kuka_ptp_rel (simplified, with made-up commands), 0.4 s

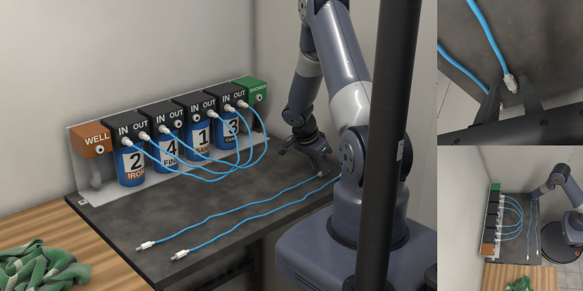R joints 26 56 95 -50 30 112, 432 -280 830, -4 -41 -91, 100 -8 -1, 29. Torso joints 554. Base. Camera -456 759 1557, 72 -54 -43, -62 -79 -4

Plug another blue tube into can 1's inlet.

PTP_REL {A1 0.11, A2 2.13, A3 -0.67, A4 -2.76, A5 -0.97, A6 2.96}
GRIP(21.5)
